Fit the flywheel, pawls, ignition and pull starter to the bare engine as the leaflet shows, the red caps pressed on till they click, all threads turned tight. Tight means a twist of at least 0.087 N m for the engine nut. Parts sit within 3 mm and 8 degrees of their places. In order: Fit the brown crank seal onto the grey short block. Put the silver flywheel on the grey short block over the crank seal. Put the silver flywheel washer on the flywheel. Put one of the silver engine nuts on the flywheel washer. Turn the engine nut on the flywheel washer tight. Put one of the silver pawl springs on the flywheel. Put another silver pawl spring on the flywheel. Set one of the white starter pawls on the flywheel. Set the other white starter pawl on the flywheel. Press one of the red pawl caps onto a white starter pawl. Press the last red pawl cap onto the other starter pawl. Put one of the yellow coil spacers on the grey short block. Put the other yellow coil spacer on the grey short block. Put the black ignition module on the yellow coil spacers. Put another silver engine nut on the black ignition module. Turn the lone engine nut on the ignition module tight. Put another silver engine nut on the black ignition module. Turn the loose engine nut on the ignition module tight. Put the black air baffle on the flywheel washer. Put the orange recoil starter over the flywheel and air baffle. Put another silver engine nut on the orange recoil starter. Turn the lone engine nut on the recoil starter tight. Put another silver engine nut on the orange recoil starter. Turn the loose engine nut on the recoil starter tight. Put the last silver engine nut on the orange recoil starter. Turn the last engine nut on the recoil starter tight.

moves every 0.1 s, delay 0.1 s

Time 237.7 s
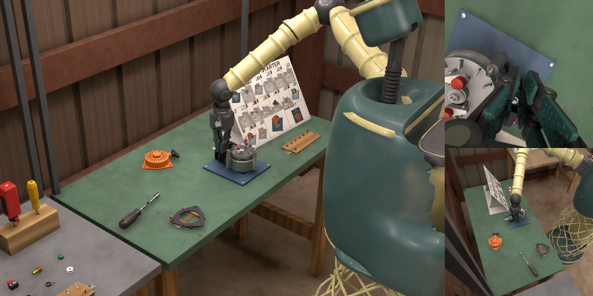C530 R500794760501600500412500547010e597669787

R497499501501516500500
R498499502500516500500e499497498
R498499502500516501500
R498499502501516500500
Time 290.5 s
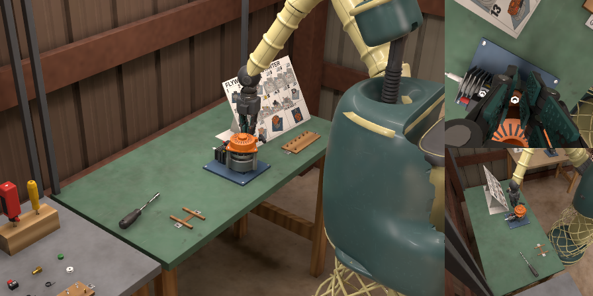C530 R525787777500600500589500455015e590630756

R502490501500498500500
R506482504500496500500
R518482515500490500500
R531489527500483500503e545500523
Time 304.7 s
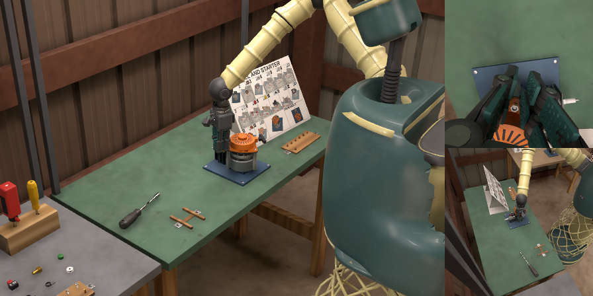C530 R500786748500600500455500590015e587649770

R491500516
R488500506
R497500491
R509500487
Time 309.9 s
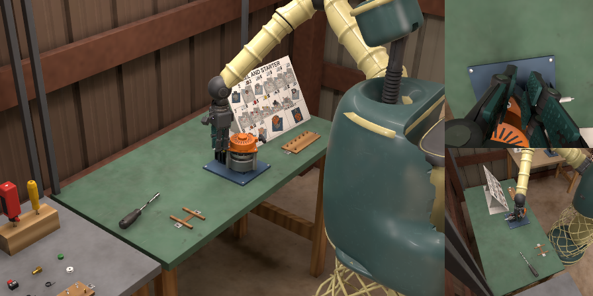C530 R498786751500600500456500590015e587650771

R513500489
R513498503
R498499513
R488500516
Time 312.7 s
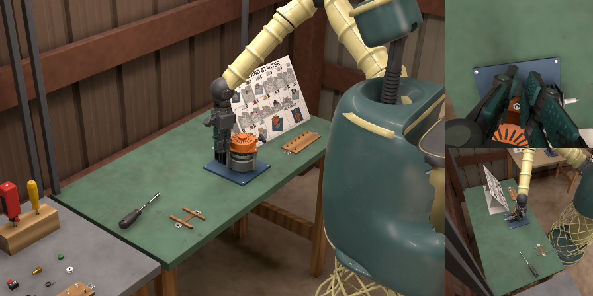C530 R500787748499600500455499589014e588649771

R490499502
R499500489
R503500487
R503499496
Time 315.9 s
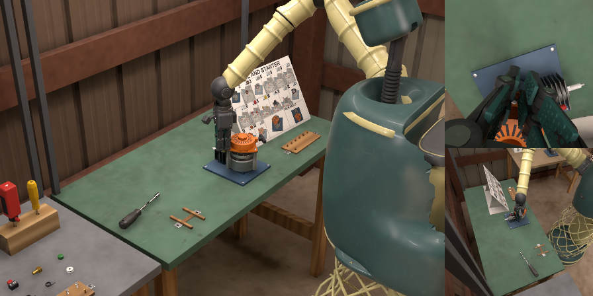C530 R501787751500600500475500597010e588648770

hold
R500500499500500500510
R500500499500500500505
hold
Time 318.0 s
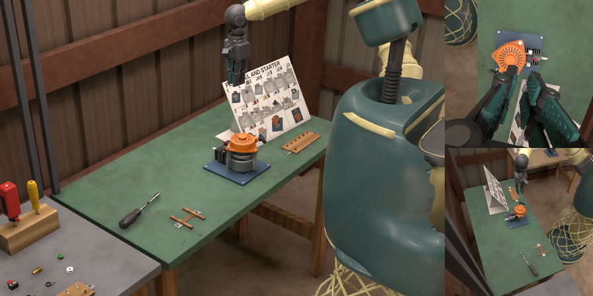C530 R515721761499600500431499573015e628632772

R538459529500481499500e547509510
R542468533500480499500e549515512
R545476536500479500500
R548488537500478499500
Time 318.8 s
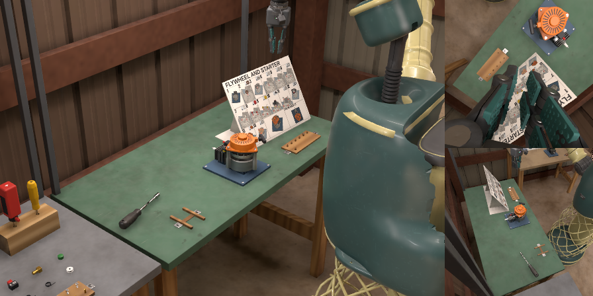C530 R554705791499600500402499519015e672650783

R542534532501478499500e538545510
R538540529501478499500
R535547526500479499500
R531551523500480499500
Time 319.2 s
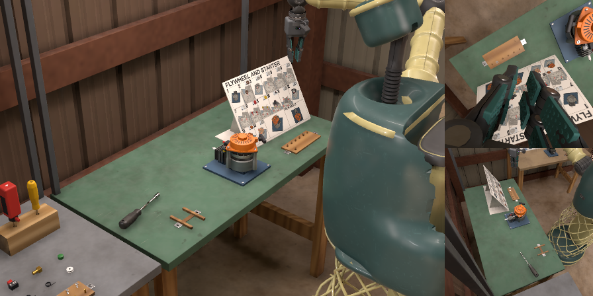C530 R572721805499600500401499486015e689669788

R528554521501481500500
R524555518501481500500
R522557515500481499500
R518559512500482500500e515536500
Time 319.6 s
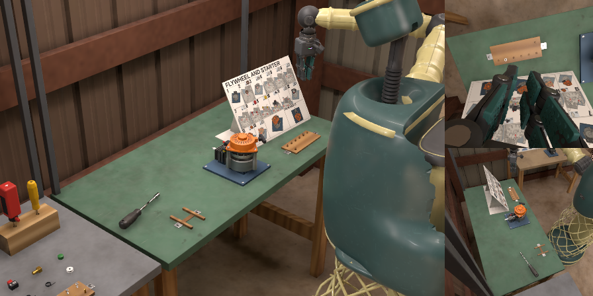C530 R583745814499600500409499458015e701688789

R515560510501484500500e512534500
R513561509501485500500e507525500
R510561507500485500500
R507561505500486500500
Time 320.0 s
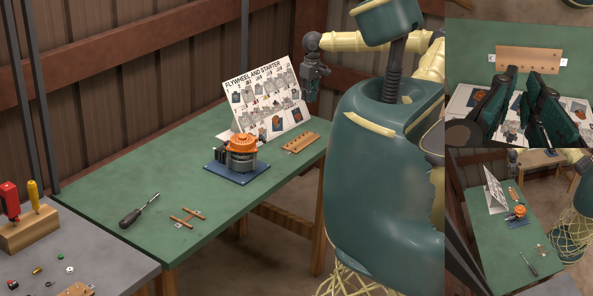C530 R590772819500600499423500437015e706701789

R505561503501488501500
R503555501501490501500
R502547500501492500500
R501535499
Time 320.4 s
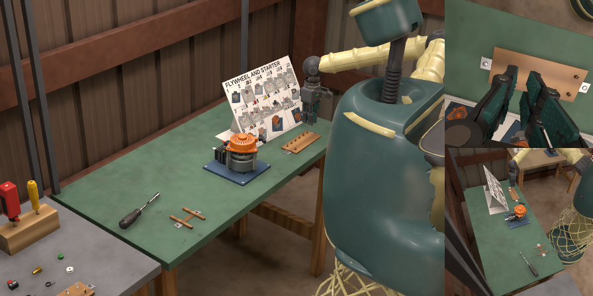C530 R592798821500600499435500424015e704704791

R500524499500499501500
R499511499
hold
hold
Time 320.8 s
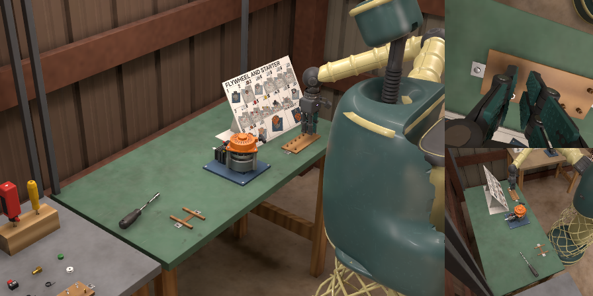C530 R592807821500600499437499423015e700703792

hold
hold
hold
R499499499
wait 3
R500504503501499499500e496501502
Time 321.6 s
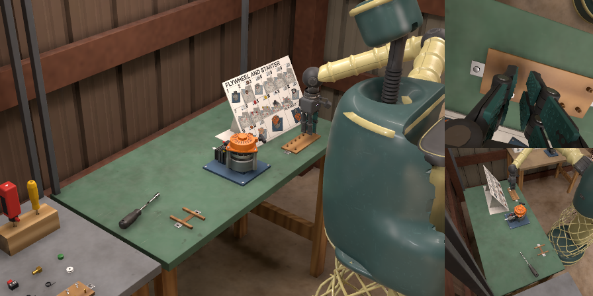C530 R592806821499600500437499423015e700703792

R499509505
R499511503
R500510501
R500507500
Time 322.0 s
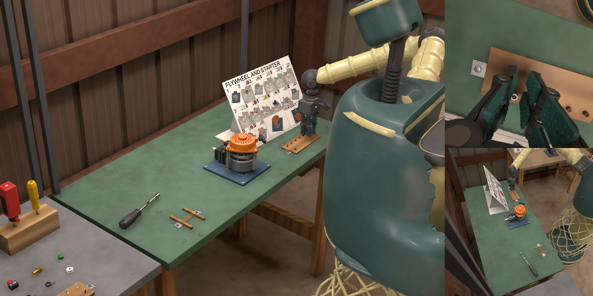C530 R592810822500600500437500422015e697702793

hold
R500501499
R500500499500500500485
hold
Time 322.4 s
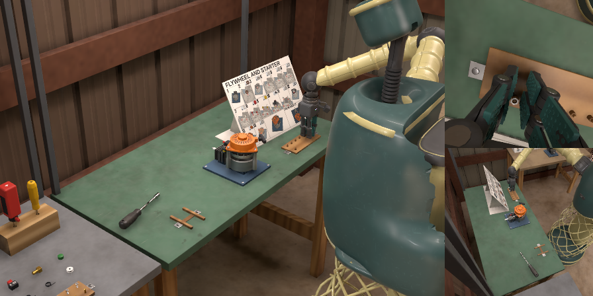C530 R592812823500600500437500422015e696702794

hold
hold
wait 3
R500498499
R500497499
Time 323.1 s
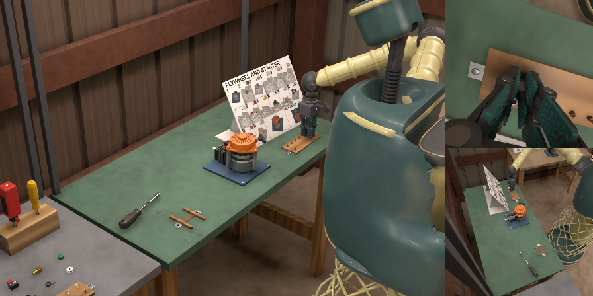C530 R592812823500600500437500422009e696702794

R499494499
R499491499
R499490500
R500490500
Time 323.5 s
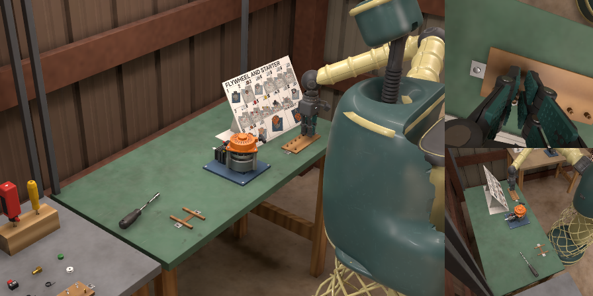C530 R592809822500600500437500422009e698702793

R500493499
hold
hold
hold
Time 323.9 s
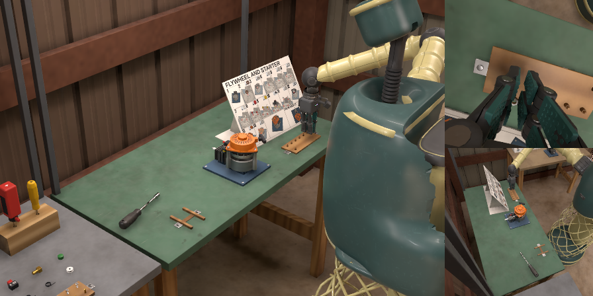C530 R592807822500600500437500422009e699702793

R498489498
R496477494500499500500
R490466485500497500500
R482462475500495500500
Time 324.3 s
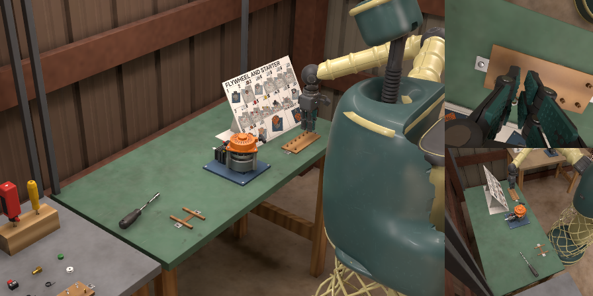C530 R591802821500600500438500422009e700702792

R475463466500494500500e488485503
R470467460500494499500e482479505
R468473455500493499500e473475507
R467477454499493500500e469470506
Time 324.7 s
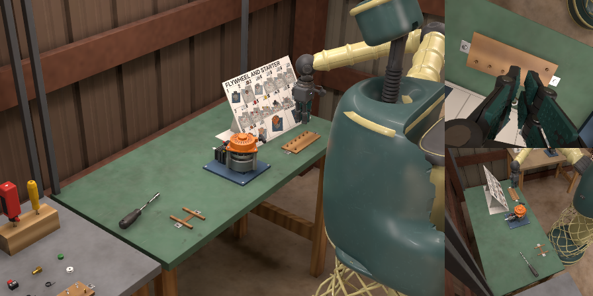C530 R581787808500600501445501417009e696696793

R466481453499493500500e465469506
R466484453499492500500e461471506
R465487452499492500500e457472505
R464489451499492501500e454473503
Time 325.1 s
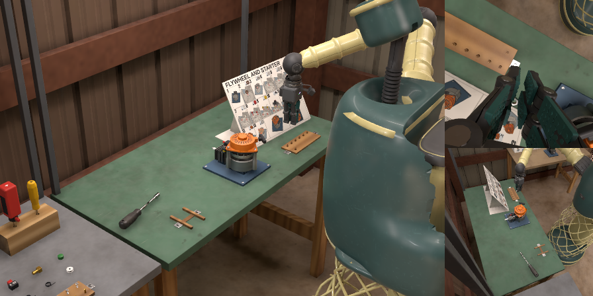C530 R567778787501600501454501411009e680682796

R464492451499493501500e451474501
R465494451499493501500e447476499
R465498451499494500500e445480499
R466502453500495501500e444484497
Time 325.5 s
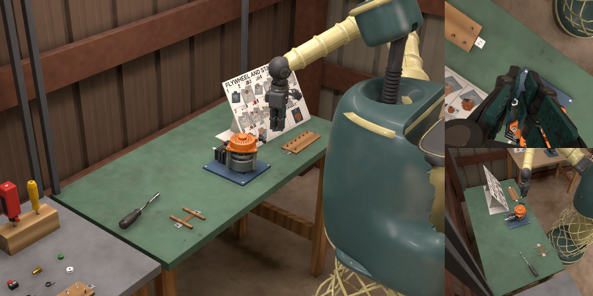C530 R551774766500600501465501406009e658670796

R471509461500496501500e450490496
R478514470499497501500e459497497
R488517483499498501500e474504500
R496517495
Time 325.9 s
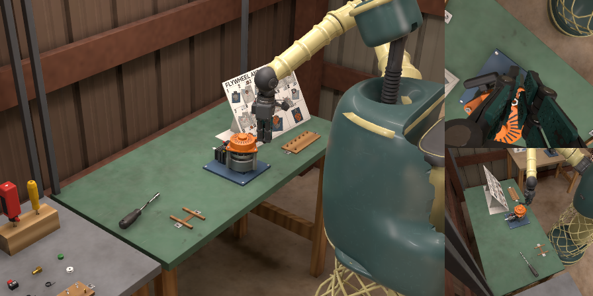C530 R539778748500600501471501404009e635665794

R499511500
hold
hold
hold
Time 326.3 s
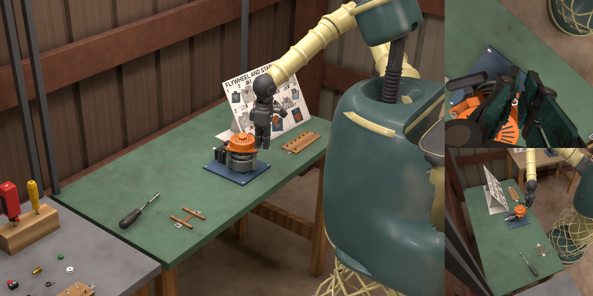C530 R538783747500600501472501404009e632667795

R499501500
R497502501499500500500
R496503502
R497503501
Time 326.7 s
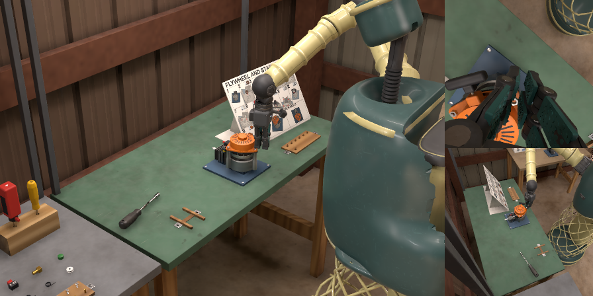C530 R537783747500600500472500404009e631667795

R499503500
R500503499
R500503499
R500503500
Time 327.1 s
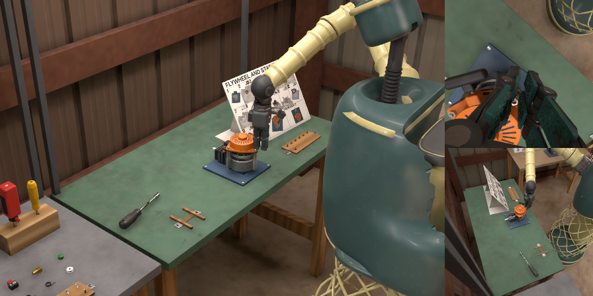C530 R536784748500600500472500404009e630668795

R500503500
R500504499
R500504499
hold
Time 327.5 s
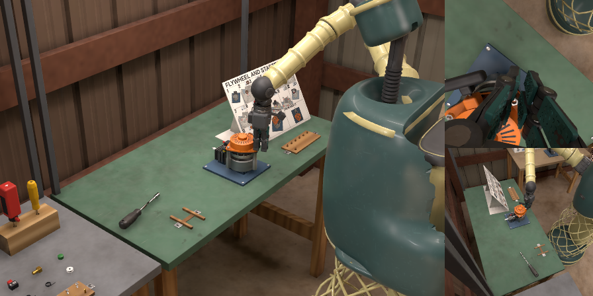C530 R537786748500600500471500404010e630668795

R500500499
hold
hold
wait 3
R499500497500508499500
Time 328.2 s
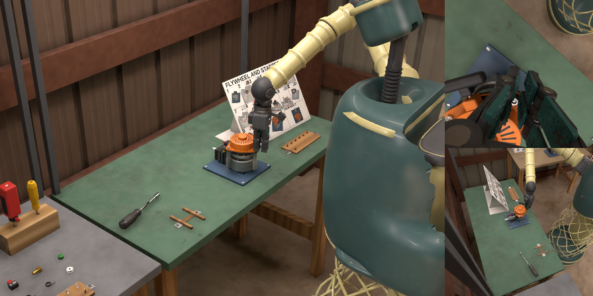C530 R537786748500600500471500404009e630668795

R499500495500516499500
R498500495500519500500
R498500495500518500500
R499499497499511500500e499500500
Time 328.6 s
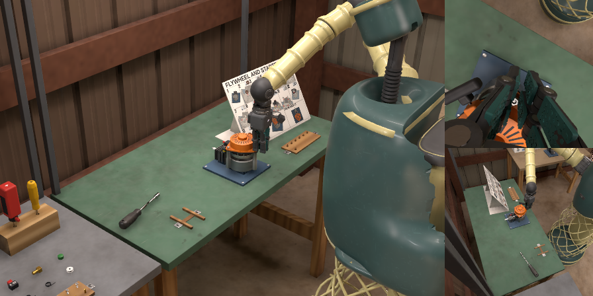C530 R536786747500600501450501413009e628666794

R500497498
R500497498
hold
hold
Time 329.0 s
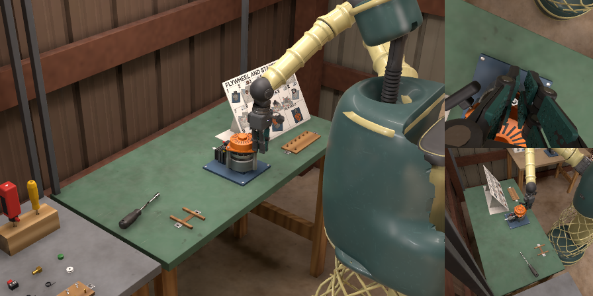C530 R536786747500600500445500417009e627666794

R500499499
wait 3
R500500500
hold
hold
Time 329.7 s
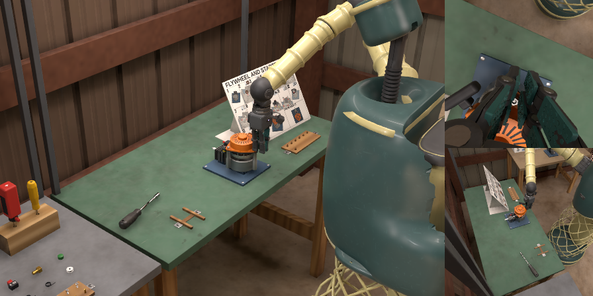C530 R536786747500600500445500416009e627666794

hold
R500499499500500500510
R500498499500500500505
R500498498
hold
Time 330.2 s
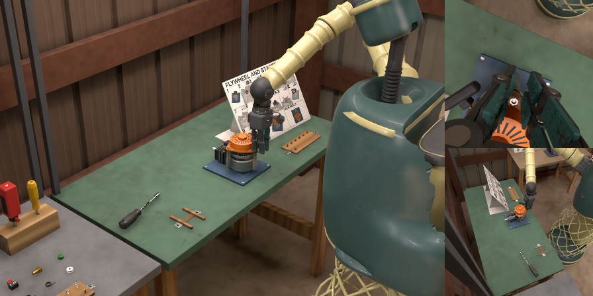C530 R536786746500600499445500416018e627666794

hold
R500499500
R499499497501501500500
R497500487500506500500
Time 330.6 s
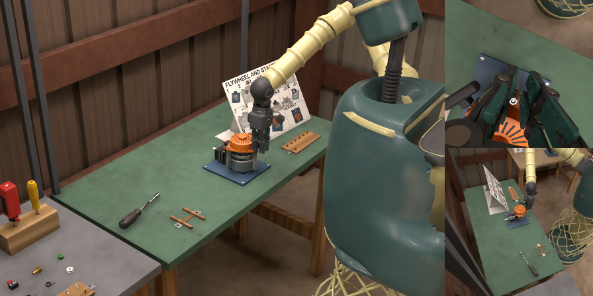C530 R536786746500600500445500417015e627666794

R498501482500509499500
R505501492
R509500508499501500500e518506505
R503500516e515508506
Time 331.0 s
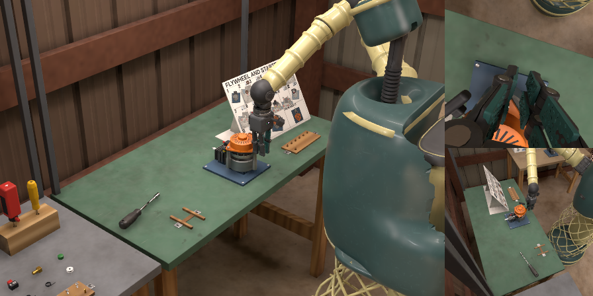C530 R537786743501600500438501422015e624664793

R493501511e498503501
R489500491e486498497
R492500481e485496496
R505500491e501498499
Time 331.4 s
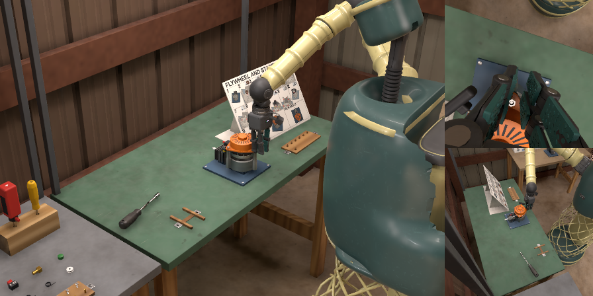C530 R536786743502600499437500422018e624665793

R510499508e516503503
R503500515e513504504
R492501509e496502500
R489500490e486497497
